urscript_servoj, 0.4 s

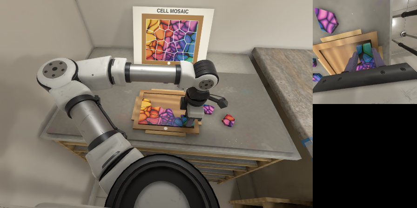R joints -53 98 84 138 81 88 3, 544 -94 67, 0 0 -100, -100 -3 0, 41. Torso joints 625. Base. Head 5 53. Camera 244 7 548, 60 6 -80, 9 -100 0
servoj([-0.9188, 1.7055, 1.4703, 2.4156, 1.4054, 1.5411, 0.0438])
rq_move(160)
set_torso([0.625])
set_base([0.000, 0.000, 0.0000])
set_head([0.0915, 0.9268])

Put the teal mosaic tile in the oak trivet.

servoj([-0.9117, 1.6979, 1.4764, 2.4175, 1.4131, 1.5318, 0.0495])
rq_move(172)
set_base([0.000, 0.000, 0.0002])
set_head([0.0887, 0.9255])
